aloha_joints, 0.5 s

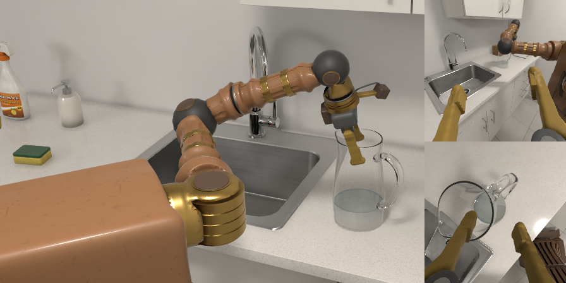R joints 93 5 -113 113 -85 96 1, 267 -621 388, 12 -34 -93, -87 42 -26, 59. L joints 145 43 28 106 41 -59 80, 438 104 513, -5 -99 -10, -97 3 25, 100. Torso joints 428. Camera -903 0 1034, 88 -23 -43, -29 -95 -8
[2.536, 0.749, 0.489, 1.845, 0.723, -1.033, 1.393, 1.00, 1.616, 0.095, -1.968, 1.968, -1.482, 1.675, 0.019, 0.59, 0.428]

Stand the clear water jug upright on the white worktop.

[2.536, 0.748, 0.489, 1.844, 0.723, -1.032, 1.394, 1.00, 1.801, -0.027, -2.107, 2.184, -1.756, 1.675, -0.171, 0.85, 0.428]
